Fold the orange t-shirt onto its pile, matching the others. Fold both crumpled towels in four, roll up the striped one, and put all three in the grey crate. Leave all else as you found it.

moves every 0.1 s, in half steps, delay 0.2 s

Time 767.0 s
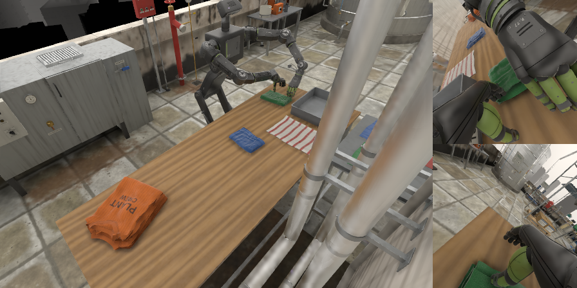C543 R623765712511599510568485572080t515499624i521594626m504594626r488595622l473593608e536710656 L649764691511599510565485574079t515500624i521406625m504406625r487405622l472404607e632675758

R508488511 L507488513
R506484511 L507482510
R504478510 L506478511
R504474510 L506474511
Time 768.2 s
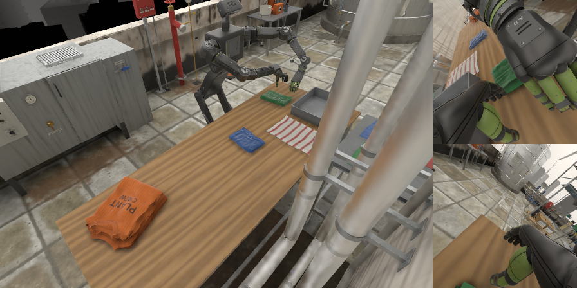C543 R628757718511599510568485572080t515499624i521594626m504594626r488595622l473593608e541705661 L654757697510599510565485574079t515500624i521406625m504406625r487405622l472404607e633671764

B500499500
B500491500
B500476500
B500461500
B499451499
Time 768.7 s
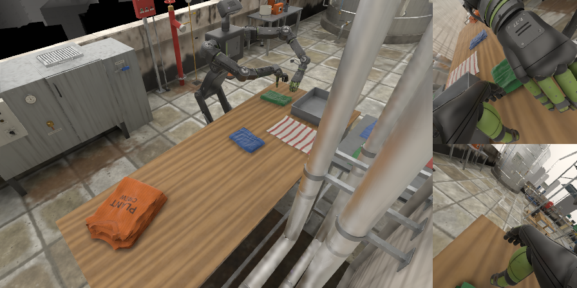C543 R627758717510599510568486572080t515499624i521594626m504594626r488595622l473593608e538706657 L653757696510599510565486575079t515500624i521406625m504406625r487405622l472404607e629671761

B499447499
B499449500
B500459500
L507502510 B500475500
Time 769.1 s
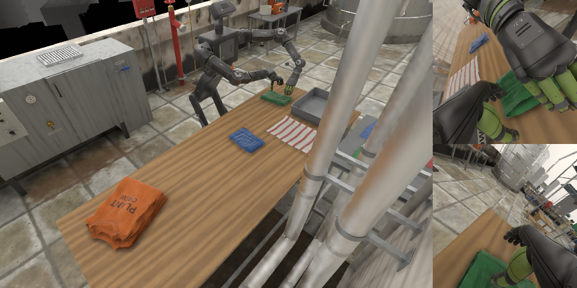C543 R613757702511599511568485572080t515499624i521594626m504594626r488595622l473593608e525706645 L638756681511599511565485574079t515500624i521406625m504406625r487405622l472404607e618671749

B500491500
hold
hold
hold
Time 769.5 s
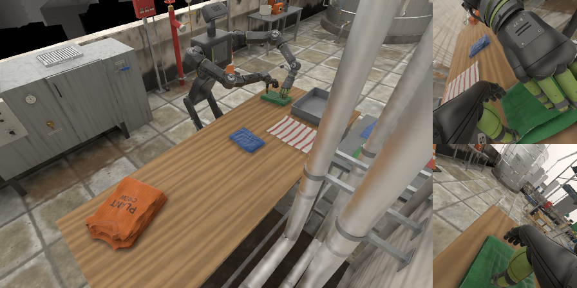C543 R603757693511599511568485572080t515499624i521594626m504594626r488595622l473593608e517705638 L629756672511599511565485574079t515500624i521406625m504406625r487405622l472404607e609671740

hold
hold
hold
hold
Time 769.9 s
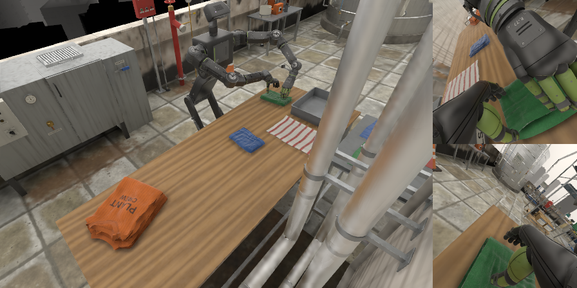C543 R605757695511599510568485572080t515499624i521594626m504594626r488595622l473593608e517706637 L630757674510599510565485574079t515500624i521406625m504406625r487405622l472404607e609671741

hold
hold
R483486486500506500500t500501500i500499500m500499500r500499500l499502499 L492486500496496501500i500501500m500501500r500501500
R469474469499512501500i499500500m500500499r500498500l499501500 L483474497490490504500t500499500i499500500r500502500l500502501
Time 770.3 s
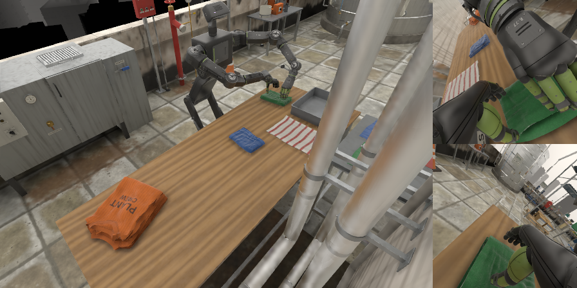C543 R605757694511599510568485572080t515499624i521594626m504594626r488595622l473593608e517706637 L630757673511599510565485574079t515500624i521406625m504406625r487405622l472404607e609671741

R456462453499518504500t500508501i500497501m500498500 L479464496487482507500t501493500i499503500m500502500
R449456443497524506500t500504500i500496500m500496500r500497500l499500500 L476458496484478510500t501496500i500504500m500504500r500503500l500503501
R446456435496526507500t500508500i500496500m500497500 L476456493482476510500t501491500i500505500
R449456435497526508500t500501499i500499499m500496500r500496500l500497501 L475458492482476510500t500498500m500504500r500504500l500503501
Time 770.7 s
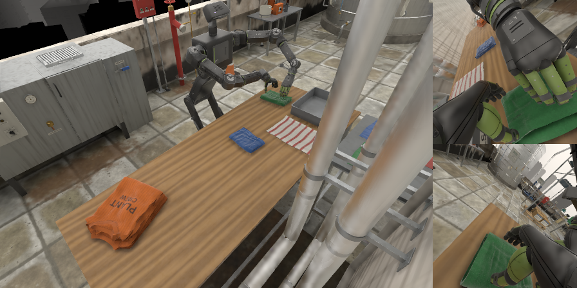C543 R598752687510599508575487564074t515504625i521592626m504593625r488593622l472593608e511702624 L627751673506600504558494581074t515497624i521408625m504407625r487407622l472406608e609669749

R453460434497526508500t500502500i500499500m500498500 L475460489480476511500t500493500i500503500
R455464432496526507500t501511500i500494500m500495500r500496500l501497501 L476466487480476511500t499500500i501500500m501500500r500504500l500503501
R456470431496526507500t500503500i500498500m500499500e460476455 L477472486482476510500t500496500i500502500m500501500
R459474431499526507500t500509500i500495500m500497500r500497500l500497500e462474459 L476476482482478510500t500501500i500503500m500504500r500503500l500503500
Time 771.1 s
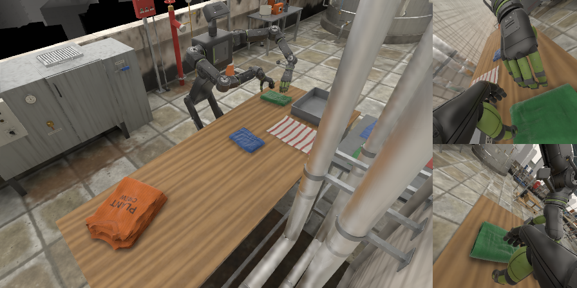C543 R587743672506600504587493548066t515507624i521589626m504589625r488589622l472590609e501698611 L622743670498599489542510590063t515491624i521412625m504412625r487411622l472410609e608667759

R462482431499524507500t500496500i500498500m500498500e459484465 L475482480480478508500t500495500m500502500
R463488429497526506500t500498500i500501500m500499500r500497500l500498500e459490470 L475488480482476510500t500499500i500503500m500504500r500503500l500502500
R463494426499528504500t500496500i500499500m500498500r500498500l500499500 L475494477489474508500t500494500i500503500m500501500
R463498421503528503500t500499500i500501500m501500500r500498500l500498500 L475498469496472504500t500501500m500504500r500502500l500502500
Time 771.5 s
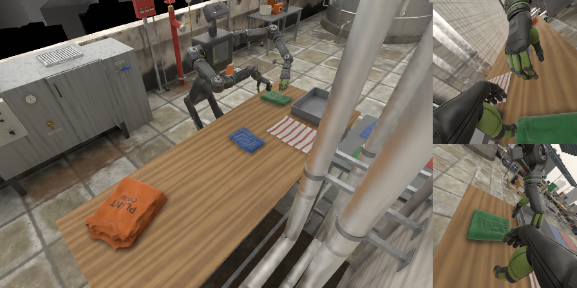C543 R579739656502600501595498530057t515513625i521584626m504585625r488585622l472587609e492694603 L617739665495597475525526593059t515488624i521415625m504414625r487415622l472413609e607669765

R463500412504528501500t500506500i500496500m500499500 L476498459499472504500t500496500i500503500m500501500
R466500404504530499500t500502500i500496500m500496500r500498500l500498500 L477496452499474504500t500501500i500501500r500502500l500502500
R472500401504530499500t500508499i500496500m500497500 L483498446500474503500t500496500i500502500m500501500
R476502400504530501500t500500499i500497500m500496500r500497500l500498500 L486498443500472503500t500501500i500501500m500501500r500503500l500502500
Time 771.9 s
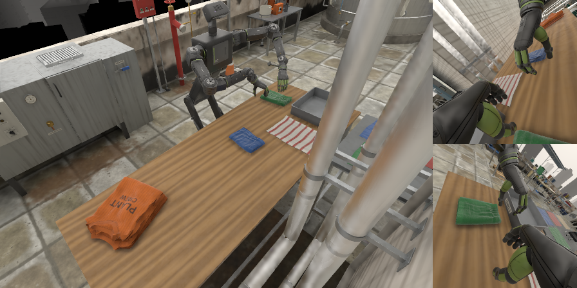C543 R572738638501600503600499509055t515514625i521583626m504584625r488583622l472585609e478694597 L613738657496595470503530595053t515486624i521419625m504417625r487417622l472415609e608662757

R483502398504530501500t500505500i500497500m500499500e460490486 L489496441499472504500t500496500i500503500l500502500
R489502401504530499500t500499500i500499500r500497500l500498500 L493496439500472503500t499500500m500504500r500502500l500503500e486462407
R496502408504530499500t500504500i500498500m500499500 L497498438500472503500t500494500i500503500m500502500e483474409
R503504415503530500500t500499500i500499500m499500500r500498500l500498500 L499498439500472503500t500499500m500504500r500502500l500502500e482484417
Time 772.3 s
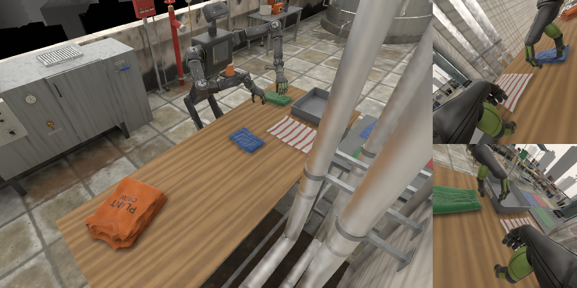C543 R568739616502600506599499485047t515518624i521579626m504580625r488580622l472582609e469693593 L610738644499595469483531594049t515484624i521421625m504418625r487420622l472418609e606651738

R516502425503530500500t500504500i500497500m500499500l500498500 L501498442500472503500t500495500i500503500m500501500e480492424
R525506438501528499500t500499500i500498500m500496500r500498500l500498500 L506500446501472504500t500501500i500501500r500502500l500502500e477496429
R535512448500524497500t500503500i500498500m500499500 L511508449506478506500m500502500l500501500e476502431
R540518455500520497500t500498500m500497500l500498500 L513518451511484508500t500501500i500501500m500501500r500502500l500501500e475510429
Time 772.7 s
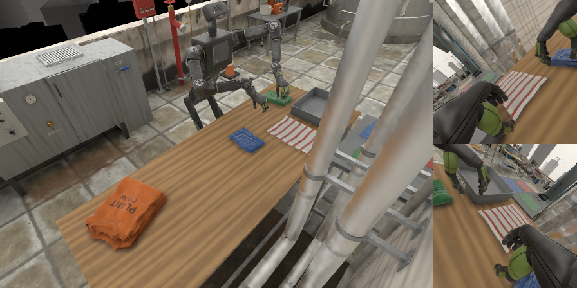C543 R570740598503600509593500463044t515520624i521577626m504580625r488578622l472580609e470693594 L611738631503595470462529588042t515480625i521424625m504421625r487422622l472420609e602649721

R541528459500516497500t500499500m500498500l500499500 L517530452514486508500t500501500m500503500l500501500e475524429
R541538465497514497500i500499500m500499500r500499500l500499500 L518542453514488508500t500499500m500501500r500502500l500502500e476540434
R537540469497512497500t500502500i500498500l500499500 L517544460511490508500t500497500i500502500e479548442
R533536476497508497500t500507499i500496499m500499499 L516540467510492507500t500499500i500501500m500501500e480548452
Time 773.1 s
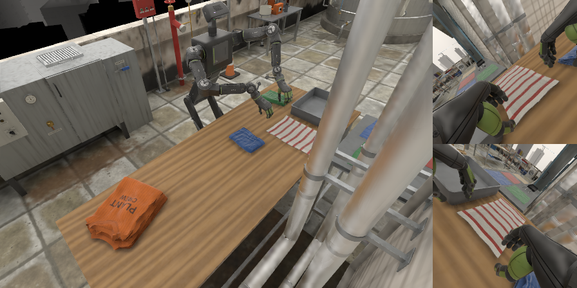C543 R578745589506599509588499452042t515519624i521575626m504576625r488577622l472578609e477695596 L614743621501597477451521585043t515482625i521424625m504423625r487424622l472421609e598651710

R528534480497508497500t500500501i500500499m500498500 L516540473508492506500e480550458
R528532483497508497500t500498500i500501500r500499500 L514538472507492504500m500502500e483562460
R528534483499508499500 L514538472507494504500m500501500e486572472
R528532483500508497500t500499500 L513538473508494506500
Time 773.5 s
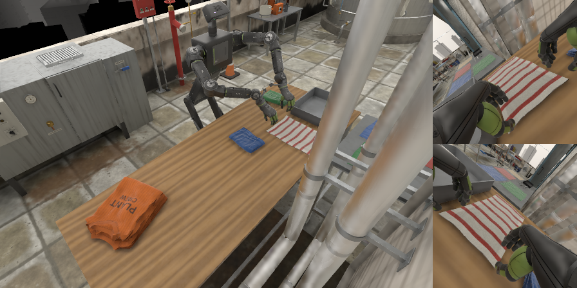C543 R587755582508599508583497444038t515521624i521573625m504575625r488576622l472577609e488699602 L619754612496599486444510582040t515480625i521426625m504425625r487425622l472423609e593664698

R520520489 L508526486
R507504499499502499500
hold
L496496504500500500500
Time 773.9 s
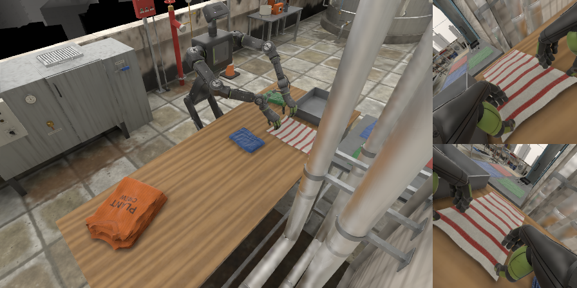C543 R592761578510599508581497441040t515519624i521574625m504575625r488575622l472577609e494700607 L621761607493599490441504580040t515480625i521426625m504425625r487425622l472423609e591675695

hold
hold
hold
hold
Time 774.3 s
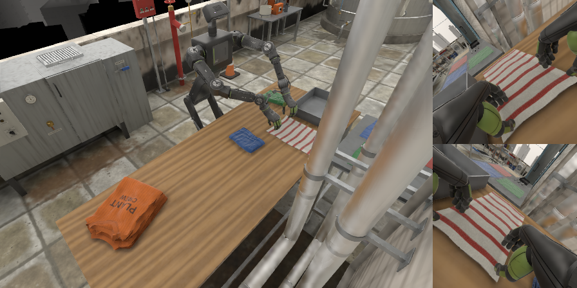C543 R592761578510599507580496441040t515519624i521574625m504575625r488575622l472577609e494700607 L622761607493599490441504580040t515480625i521426625m504425625r487425622l472423609e591675695

L496496504
R497496506 L496496507
hold
hold
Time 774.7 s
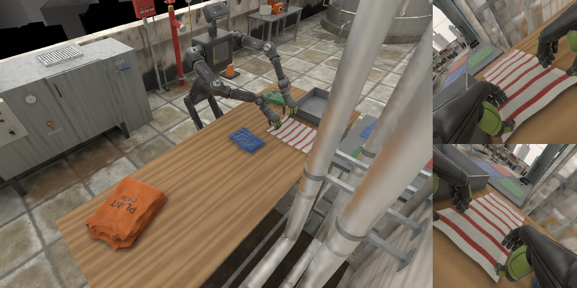C543 R592761579510599507580496441040t515519624i521574625m504575625r488575622l472577609e494700607 L622761607493599490441504580040t515480625i521426625m504425625r487425622l472423609e591675695

hold
R499502501 L497502503e500516503
R500508503 L499508501e500528503
R501516504 L503516503e497534503
